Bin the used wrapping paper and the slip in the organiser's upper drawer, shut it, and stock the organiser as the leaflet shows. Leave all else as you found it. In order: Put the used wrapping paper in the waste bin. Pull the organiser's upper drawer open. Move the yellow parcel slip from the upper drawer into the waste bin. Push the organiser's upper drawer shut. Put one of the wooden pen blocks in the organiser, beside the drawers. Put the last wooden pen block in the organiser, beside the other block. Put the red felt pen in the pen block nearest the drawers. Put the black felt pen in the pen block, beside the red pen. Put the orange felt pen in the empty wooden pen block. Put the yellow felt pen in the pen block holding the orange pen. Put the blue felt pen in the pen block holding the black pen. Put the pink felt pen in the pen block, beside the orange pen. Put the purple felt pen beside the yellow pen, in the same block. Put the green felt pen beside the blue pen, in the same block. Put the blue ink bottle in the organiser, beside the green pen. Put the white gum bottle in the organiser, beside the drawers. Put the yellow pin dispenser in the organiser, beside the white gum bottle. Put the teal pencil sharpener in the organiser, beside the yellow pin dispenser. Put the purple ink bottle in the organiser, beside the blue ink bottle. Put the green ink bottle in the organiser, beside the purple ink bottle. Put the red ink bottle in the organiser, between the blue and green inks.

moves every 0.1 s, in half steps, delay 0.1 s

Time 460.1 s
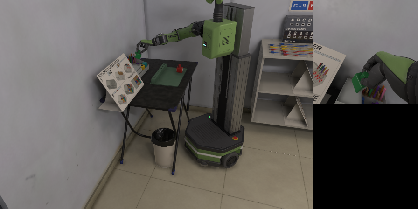C532 R453671730441580503427445541014t515532624i524560625m506560625r490543556e536661783

R486520558491538491500
R486524554491536491500
R486528554491536489500
R486534554490536486500
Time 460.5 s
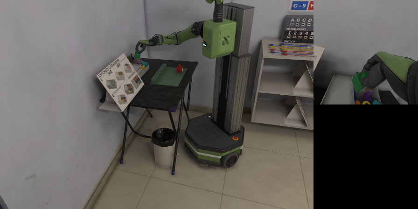C532 R450676743448584512438453563014t515532624i524560625m506560625r490543556e534667779

R485538553492534484500
R481544551490532483500
R480548549491530481500
R474554548492526477500
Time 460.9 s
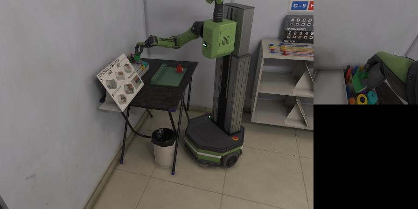C532 R447685754461591517451464580014t515532624i524560625m506560625r490543556e531673772

R470556542492522477500
R474554530492512484500
R483548517
R491536509497500500500
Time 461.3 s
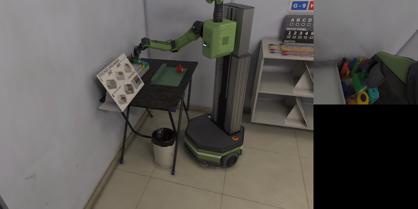C532 R442697762478596516460477589014t515532624i524560625m506560625r490543556e527678765

R498526503
R500514500
hold
hold
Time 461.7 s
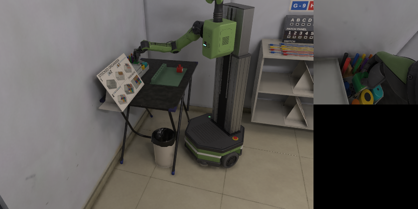C532 R441703763479597514460478589014t515532624i524560625m506560625r490543556e528679764

hold
hold
R496500502499500502500
R493502503
R490502503
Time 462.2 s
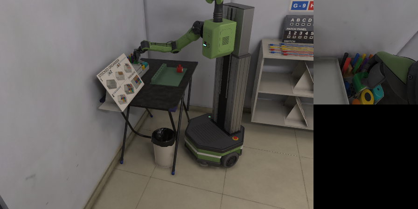C532 R440703763478597514460478589014t515532624i524560625m506560625r490543556e528679764

R492502501499502502500t501521492m500491497
R493504503499502502500
R496506502499500502500
R497510500
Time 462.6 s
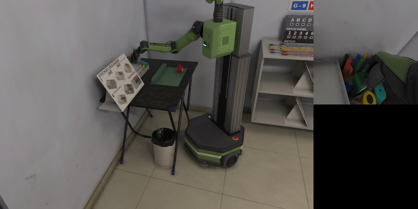C532 R439704764477597513461479589014t515532624i524561625m506561626r490543556e527679764

R499512502
R499514502498500499500
R497514500
R497514500498500496500
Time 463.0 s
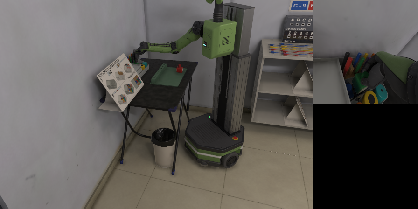C532 R438707764477597512460480589014t515532624i524561625m506561626r490543556e528680763

R497512500
R497512500498500496500
R497512500
R497508500500500497500
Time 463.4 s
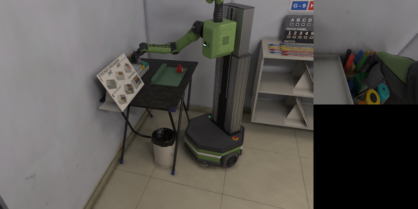C532 R438709764480597511460482590014t515532624i524561625m506561626r490543556e527681762

hold
hold
hold
hold
R500508500501498506500
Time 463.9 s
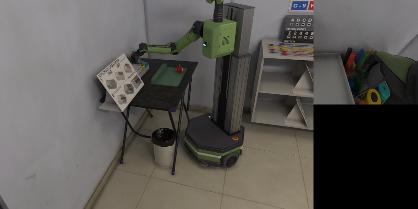C532 R438711764481598510460483590014t515532624i524561625m506561626r490543556e527681761

R502518501500496510500
R502526501
R503528502498498503500
R505522511500500500500
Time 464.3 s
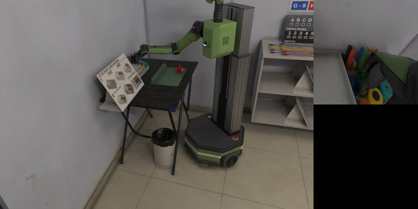C532 R438714765477597510459481589014t515532624i524561625m506561626r490543556e529682763

R508510520504500501500
R512500528507502500500
R512498531509502501500
R509498526
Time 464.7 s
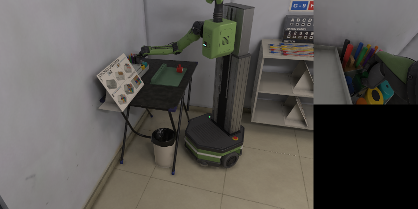C532 R440717768477597512459479589014t515532624i524561625m506561626r490543556e532682765

R508500520506500502500
R506500512t502520493i498490496m499490495
R504500508
R502500504
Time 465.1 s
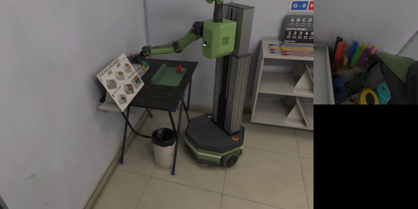C532 R441717773476596516460476588014t515532624i524561625m506561626r490543556e534680768

R500502503
hold
hold
hold
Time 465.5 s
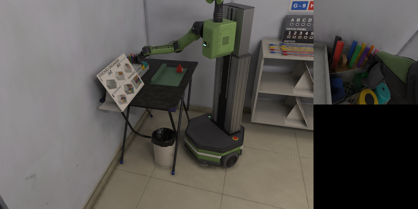C532 R442717773476596516460475588014t516532624i524561625m506561625r490543556e534680768

R502500501
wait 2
Rt501515495i499492497m500492497
Rt500505499i499497499m500497499
Rt500499500i500501500m500501500
Rt500498500i500502500m500502500
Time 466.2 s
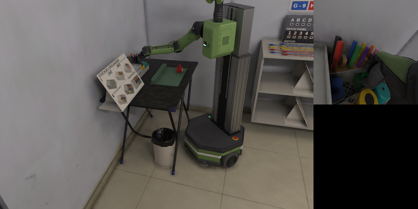C532 R442717773476596516460475588014t516532624i524562625m506561626r490543556e534680769

Rt500497500i500503500m500503500
Rt500495500i500503500m500504500
Rt499492500i500506500m500508499r500498504
Rt499491501i500507500m500505499r500499505
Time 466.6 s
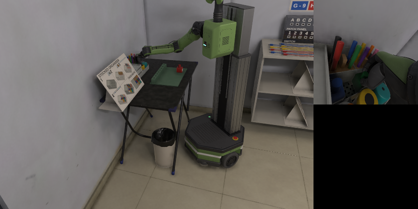C532 R442717773476596516460475588020t516530623i524565625m506565626r490543556e534680769

Rt499491501i500507500r500499505
Rt499492501m501500500r500499506
Ri500505501r500499505
Rt499493501i500505501
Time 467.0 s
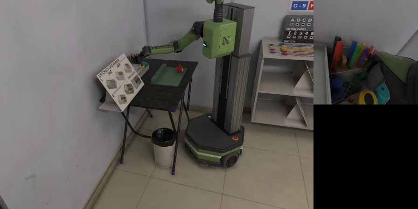C532 R442717773476596516460475588030t515525624i523569624m506570625r490541562e534680769

hold
Ri501505501r500500501
Rt499494501
hold
R499500502i502505501
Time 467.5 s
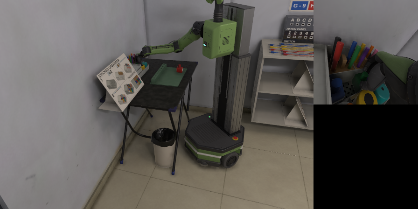C532 R442716773476596516460475588032t515523624i523570625m507570625r490540566e534680769

R499488502t500495501e500484500
R499474502e500468500
R500458503500500500500t500501500i501504501e500456500
R502450501t500505500i499497500e499454502
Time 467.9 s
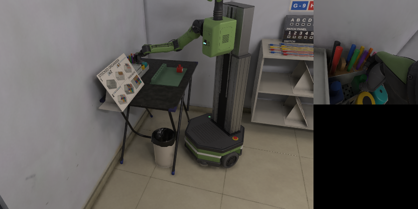C532 R442713773476596516460475588039t515518625i525575626m507570625r490540566e534677768

R502440501i499495499e496450502
R500444500e499452502
R500450500e500454500
R500452500e500454500
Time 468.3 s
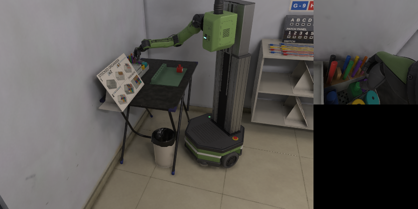C532 R442701773476596517460475588032t515523625i524570625m507570625r490540566e533666769

R502452501e500454500
R502452501e500454500
R500454500e500454500
R500452500e500454500
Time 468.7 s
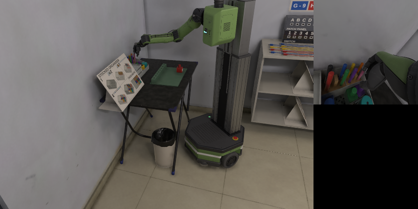C532 R442691773477596517460475588032t515523625i524570625m507570625r490540566e533656769

R501452498e500454500
R503454500e500454500
R502454501e500454500
R500454500e500454500
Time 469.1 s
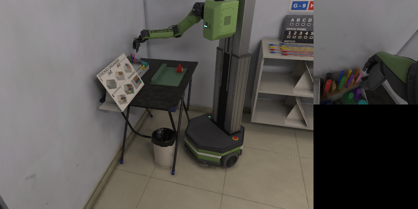C532 R442681773477596517460475588032t515523625i524570625m507570625r490540566e533646769

R500456500e500456500
R500464500e501458498
R502476501e501472498
hold
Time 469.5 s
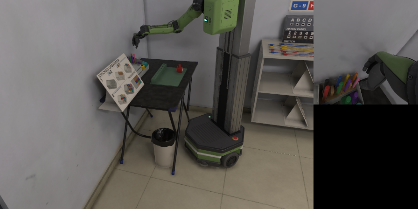C532 R442673773477596516460475588032t515523625i524570625m507570625r490540566e534637769

hold
hold
hold
hold
B500500501
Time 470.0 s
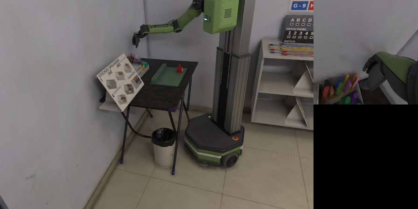C532 R442673773477596516460475588032t515523625i524570625m507570625r490540566e534635769

B500500510
B500500526
R498498496 B500500540
B500500541
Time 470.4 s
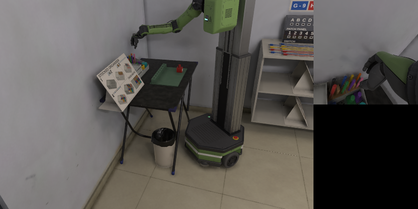C532 R438673766476596515456475586032t515523625i524570625m507570625r490540566e531635766

B500500530
hold
R504500505
R502500504
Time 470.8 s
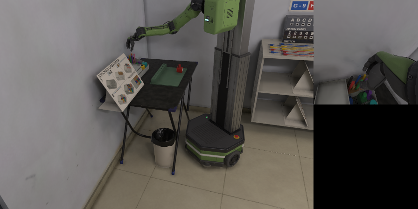C532 R432672753475596513450475583032t515523625i524570625m507570625r490540566e524635759

hold
hold
hold
hold
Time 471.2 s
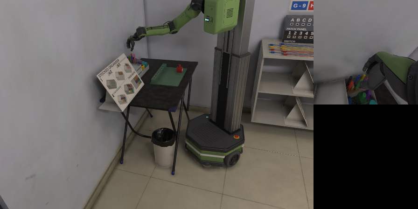C532 R432672753475596513450475583032t515523625i524570625m507570625r490540566e524635759

R519504491497504500500t500498499i500502500m500503500
R540512482496508499500t500497499i500503500
R563526476493512500500m500503500
R579538475493516500500t500498500
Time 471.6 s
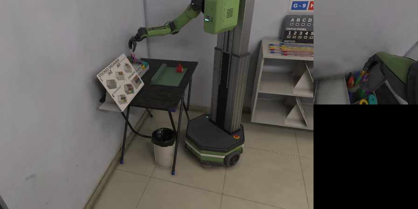C532 R438674751475596513453477585036t515521624i524572625m507572625r490540566e526636760

R591546476490518500500
R595548477488518499500
R597548481490520497500
R600544483490520497500
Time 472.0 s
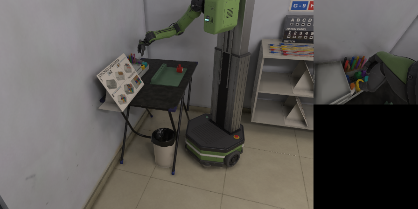C532 R457683746476597509465483592038t514520624i524573625m507573625r490540566e535640763

R602542487491522499500
R605538491491522499500
R607534495492524497500
R607530497492524497500
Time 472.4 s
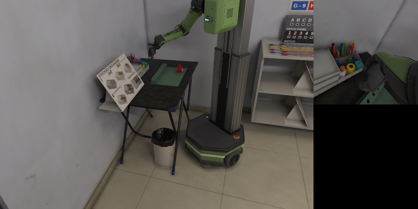C532 R478692744478597506480489597038t514520624i524573625m507573625r490540566e547643766

R608528500494526498500
R608526503494526498500
R609524501493526500500
R609524499490526500500
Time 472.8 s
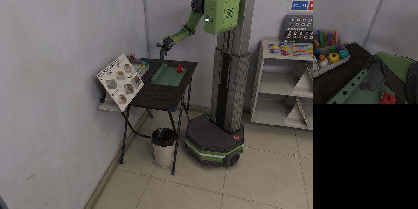C532 R501697744479598505498494600038t514520624i524573625m507573625r490540566e560644769

R609524501490528500500
R606524506493530500500
R600526512497532498500
R589530516499530494500
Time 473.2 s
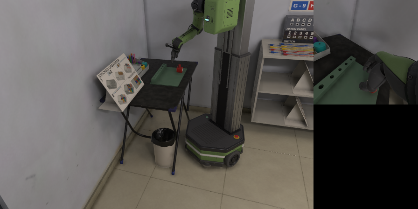C532 R524702745479598504519500598038t514520624i524573625m507573625r490540566e575643771

R566530517502522494500
R544526514503514492500
R521514508502508494500
hold
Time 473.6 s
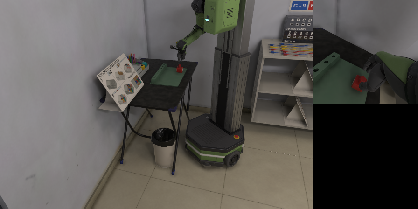C532 R536707749484598507533498594038t514520624i524573625m507573625r490540566e585642770

R501500498
hold
R498500499500500500500
hold
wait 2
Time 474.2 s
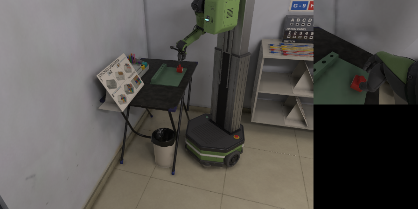C532 R537708749485599508534498594038t514520624i524573625m507573625r490540566e585643770

R499512502500502500500
R499522502500504500500
R499526502498504499500
R500524500498504499500
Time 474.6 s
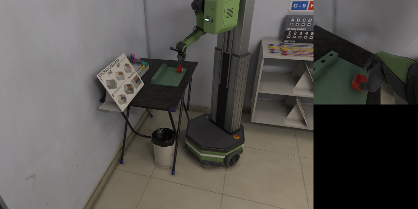C532 R536711749485599508535498594038t514520624i524573625m507573625r490540566e585644769

R500522500500506500500
R500518500500506500500
R500510500
hold
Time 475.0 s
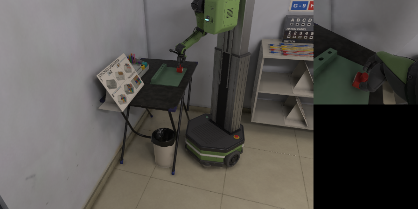C532 R536715749486599508539498592038t514520624i524573625m507573625r490540566e586646767

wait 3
Rt501505500i500496500m500495500
hold
Ri500496500m500495500
Rt500504500i500496500m500495500
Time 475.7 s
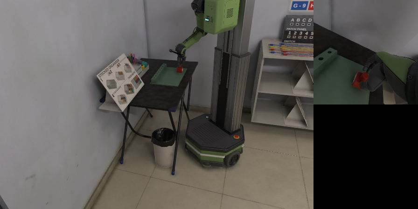C532 R536715749486599508539498592031t515523624i524570625m507570625r490540566e586646767

Ri500496500m500495500
Rt500503500i500496500m500495500
Rt500503500i500496500m500495500
Rt500504500i500496500m500495500
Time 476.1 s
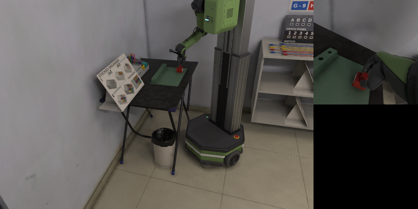C532 R536715749486599508538498592022t515527624i524565625m507564625r490540566e586646767

Rt500504500i500496500m500498500
Rt500499500i500496500m500501500
Ri500496500
Rt500505499i500499500m499496499
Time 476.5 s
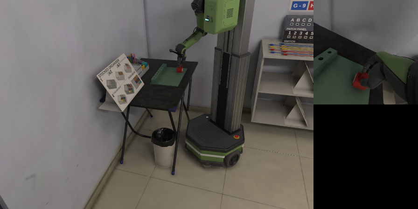C532 R536715749486599508538498592017t515529624i524561625m507562626r490540566e586646767

Rt501513497i499496498m499493497r500500498
Rt501514497i499496498r500500497
R501494498t501514496i499494498m500493497r500500497
R501480498502498501500t501514496i499493498m500492497r500500497
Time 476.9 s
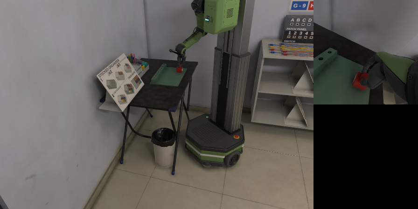C532 R536715749486599508538498592015t516531624i524560625m506561625r490541564e586646767

R503468500502494501500t501515496r500500497
R503462500502492501500m500491497r500500497
R503464500502492501500t501516495i498492497m500491496r500501497
R500470500499490502500t501518494i498491497m499490496r500501497
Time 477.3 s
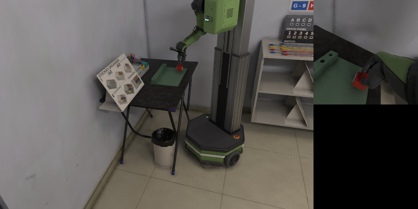C532 R537710749485598508535498594014t516531624i524559625m506561625r490541560e586643769

R500480500499492502500t501520493m499489495r500501497
Rr500501498
hold
Ri498490496r500501499
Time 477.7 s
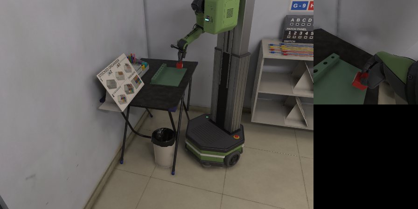C532 R537705749483598507531498595013t516532624i524559625m506561625r490542557e585641772

hold
hold
R494498501500494500500
R488498504500488497500
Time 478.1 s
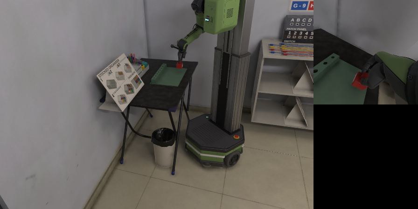C532 R537705749483598507531498595013t516531624i524559625m506561625r490543556e585641772

R481504506498482496500
R481512506498480496500
R484520506498488496500
R490526503
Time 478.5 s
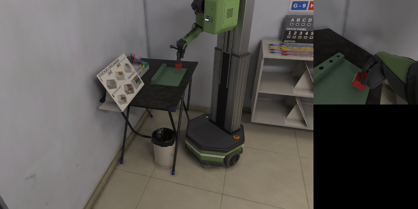C532 R533706750485599504520499598013t516531624i524559625m506561625r490543556e583639774

R497528500498504499500
R500524500498508499500
R498520499500508500500
R498516499500506500500
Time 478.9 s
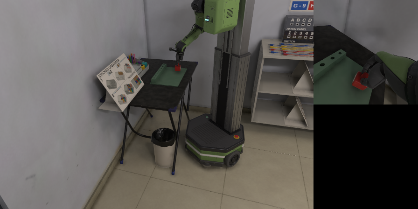C532 R532712751486599504521499598013t516531624i524559625m506561625r490543556e583641772

R500512500500506500500
R501510498
R501508498500502500500
hold
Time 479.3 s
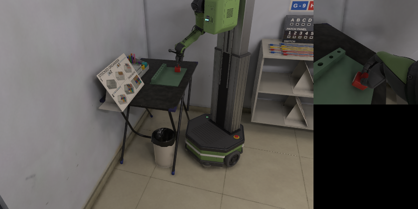C532 R532715751487599504525499597013t516531624i524559625m506561625r490543556e583643770

hold
R502500501
hold
Rt500520493i498491497
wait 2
R500502500t500510497i499496499m500494498
